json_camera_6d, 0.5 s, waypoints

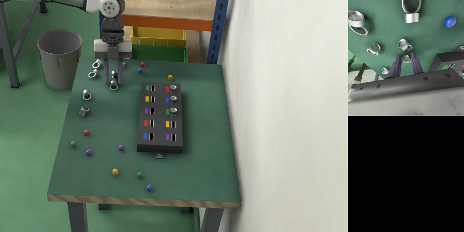R -186 -112 1375, -3 93 37, 99 -2 15, 26. Camera 1701, 8 -72 -69
{"arm": {"position": [-0.186, -0.112, 1.375], "rotation": [-0.145, -0.376, 0.915, 0.989, -0.024, 0.146], "gripper": 0.026}}

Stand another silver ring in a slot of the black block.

{"arm": {"position": [-0.186, -0.111, 1.375], "rotation": [-0.144, -0.376, 0.915, 0.989, -0.025, 0.146], "gripper": 0.018}}
